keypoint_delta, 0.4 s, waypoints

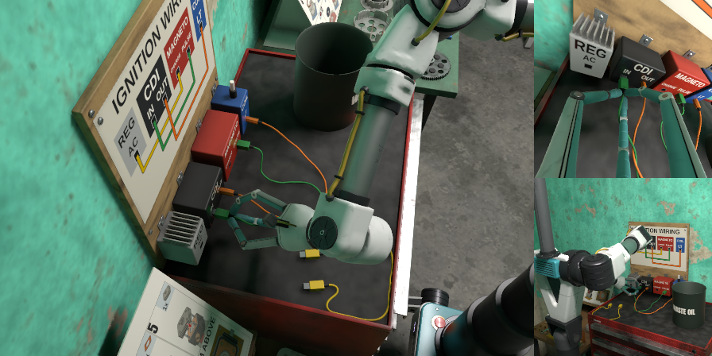R -75 796 437, -73 54 43, 51 0 86, 6, tips 0 -9 198, 8 6 199, -8 6 200. Camera 857, -1 83 55, 100 1 0

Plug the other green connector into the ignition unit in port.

R480499512496500495503500506t500491506i505498503m500499500
